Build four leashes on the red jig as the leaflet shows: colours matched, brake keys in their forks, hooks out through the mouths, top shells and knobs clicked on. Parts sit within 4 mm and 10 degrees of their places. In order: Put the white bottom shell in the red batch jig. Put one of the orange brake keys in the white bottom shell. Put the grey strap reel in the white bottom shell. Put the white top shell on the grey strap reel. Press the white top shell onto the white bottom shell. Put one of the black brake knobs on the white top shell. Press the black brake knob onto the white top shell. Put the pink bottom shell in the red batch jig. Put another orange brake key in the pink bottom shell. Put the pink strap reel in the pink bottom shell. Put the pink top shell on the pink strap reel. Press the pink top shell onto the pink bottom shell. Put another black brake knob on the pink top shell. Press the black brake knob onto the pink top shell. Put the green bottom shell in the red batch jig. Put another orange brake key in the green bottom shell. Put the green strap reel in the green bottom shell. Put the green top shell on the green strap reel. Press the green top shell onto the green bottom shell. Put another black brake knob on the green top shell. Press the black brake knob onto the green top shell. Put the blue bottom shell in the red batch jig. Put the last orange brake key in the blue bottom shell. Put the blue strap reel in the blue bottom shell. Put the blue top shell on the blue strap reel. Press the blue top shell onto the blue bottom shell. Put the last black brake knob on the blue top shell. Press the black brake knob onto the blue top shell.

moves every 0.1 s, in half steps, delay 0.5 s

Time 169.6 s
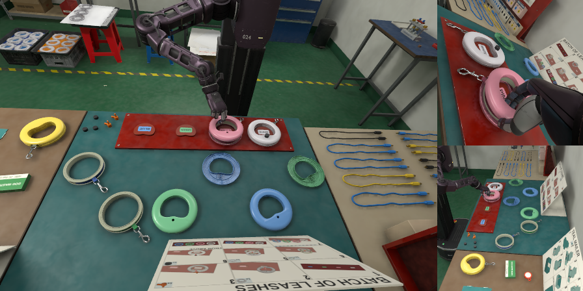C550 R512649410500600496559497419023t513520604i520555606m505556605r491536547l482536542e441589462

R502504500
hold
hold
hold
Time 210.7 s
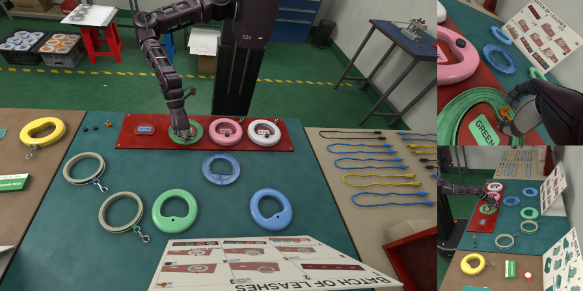C550 R480653388504600500535499406034t512516605i520562605m506562605r492535554l482533550e439588465

R448440478500520502500
R431462472500526504500
R429484472500528504500
R440496475500526504500
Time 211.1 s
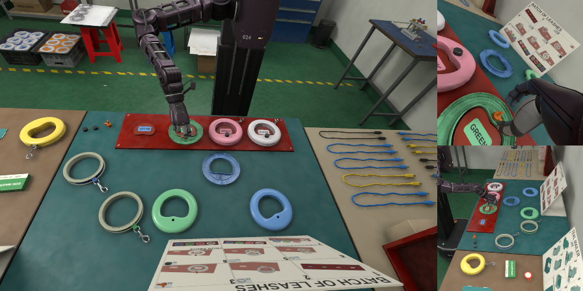C550 R480645388504600500534499406034t512516605i520562605m506562605r492534555l482533550e438585466

R452498480500520504500e503494492
R465498485500514504500
R477498490500510502500
R490500497
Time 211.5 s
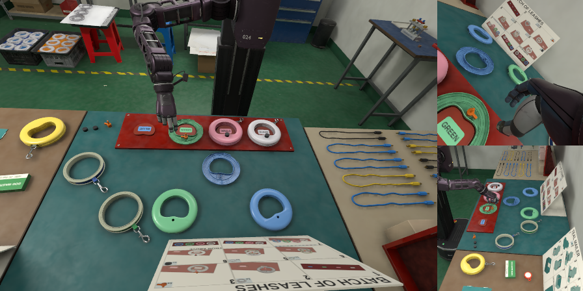C550 R466635382502600500517500401034t512516605i520562605m506562605r492534555l482533550e437582467

R498498500
hold
hold
B501500500
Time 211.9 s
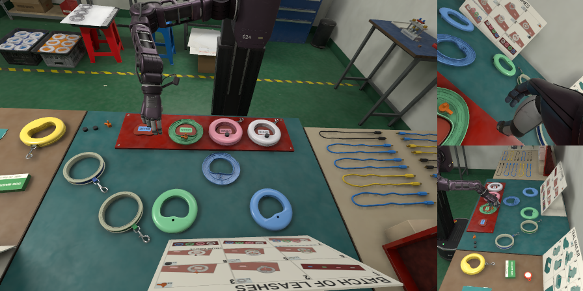C550 R458635379500600500506500400034t512516605i520562605m506562605r492534555l482533550e437581466

B507497500
B518493500
R500504496 B530488500
B541484500
B550480500
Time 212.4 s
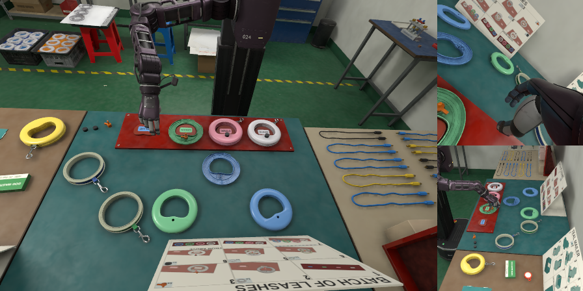C550 R457635379500600500505500400034t512516605i520562605m506562605r492534555l482533550e438581466

B554479500
B557478500
B556478500
B551480500
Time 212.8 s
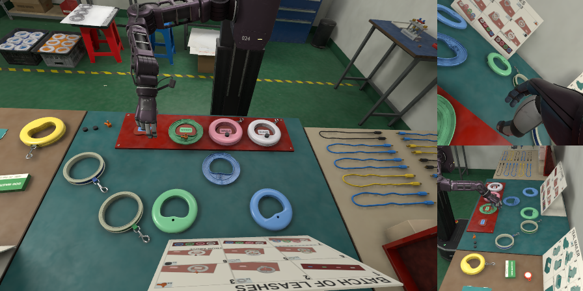C550 R454634370500600500505500400034t512516605i520562605m506562605r492534555l482533550e433581453

B543483500
B534487500
B522491500
B510496500
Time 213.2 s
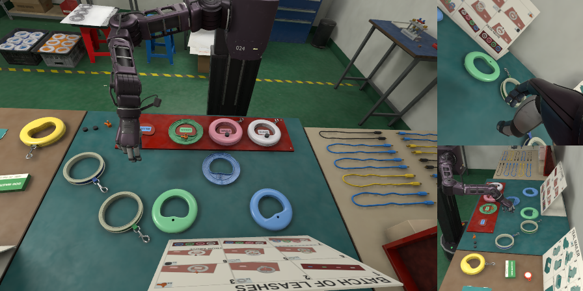C550 R447635348500600500505500400034t512516605i520562605m506562605r492534555l482533550e427581435

hold
hold
hold
hold
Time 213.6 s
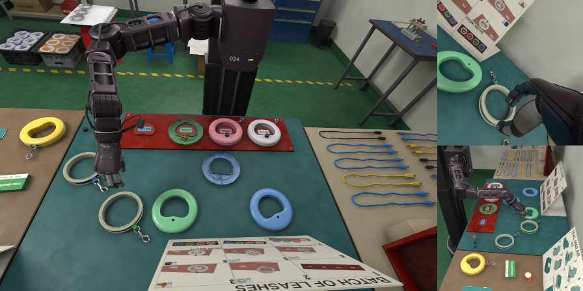C550 R440635326500600501505501400034t512516605i520562605m506562605r492534555l482533550e420581413

hold
hold
hold
R501508506t501503500i500499500m500499500
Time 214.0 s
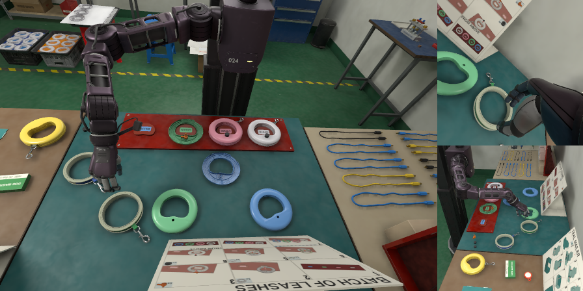C550 R439635326500600500505500400034t512516605i520562605m506562605r492534555l482533550e420581412

R499522508t501507499i500497500m500497500r500500498l500500499
R499538508t501503500i500499500m500499500r499500500l500500501
R501550506t501506499i500496499m500497499r500500499l500500499
R500552502t500499500i500499500m499500500r500500501l500500501
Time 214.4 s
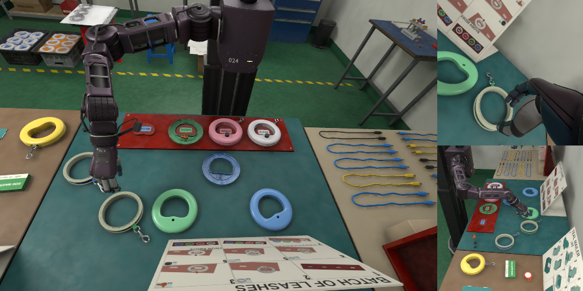C550 R439635325500600500505500400034t512516605i520562605m506562605r492534555l482533550e420581412

R502548502
R502536502m500501501
R502524502
R502512502
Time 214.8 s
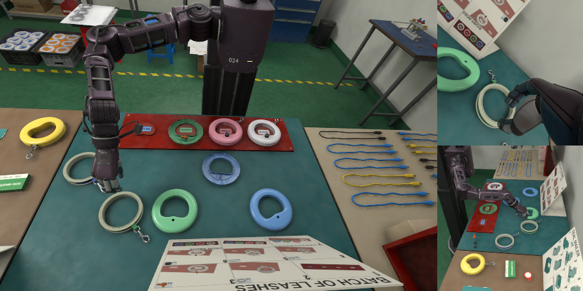C550 R439640326500600500505500400027t513520604i520561605m506560605r492534554l482533549e420582413

hold
hold
hold
hold
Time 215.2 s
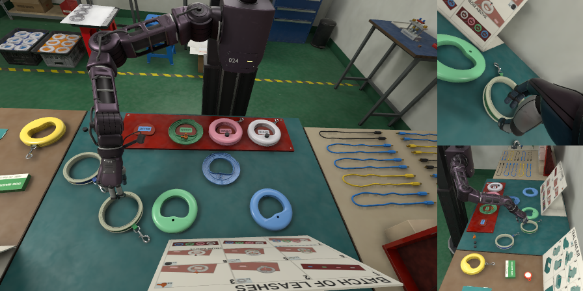C550 R439650326500600501505501400027t513520604i520560605m505560605r492534555l482533550e421586411

R502504500
R502508500498502500500
R502516502
R502518502
R502516500
R500512500
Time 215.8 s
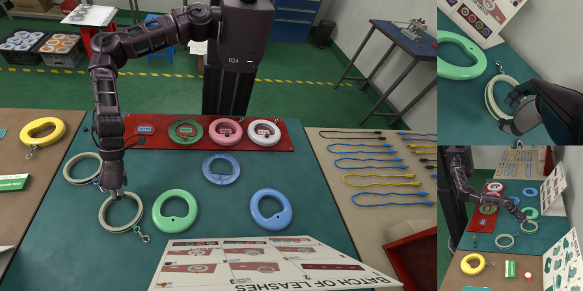C550 R439651326500600500505500400028t513520604i520560605m505560606r492534555l482533550e421586411

R500506502
hold
hold
hold
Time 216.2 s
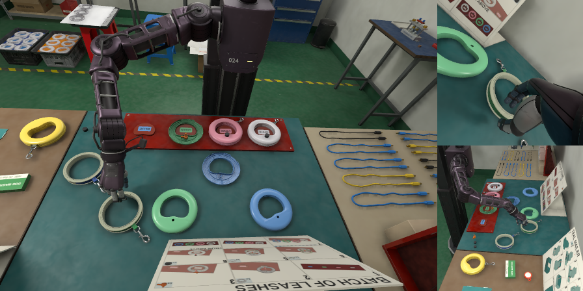C550 R439655326500600500504500400028t513520604i520560605m505560606r492534555l482533550e422588411

Rt500504500i500495500m500494500
hold
Ri500495500m500494500
Rt500503501i500495500m500494500
